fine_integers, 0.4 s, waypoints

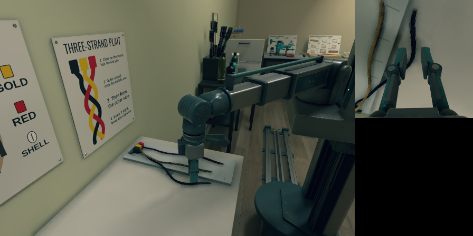R 462 574 825, 0 0 -100, -45 90 0, 22. Base. Camera 314 1060 1271, 34 -83 -43, -93 -37 -2
46204,57351,82517,-7181,30580,-16,2230,0,0,0

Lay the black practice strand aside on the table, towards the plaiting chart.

45516,57210,79587,-7702,30458,-20,30,2,2,1
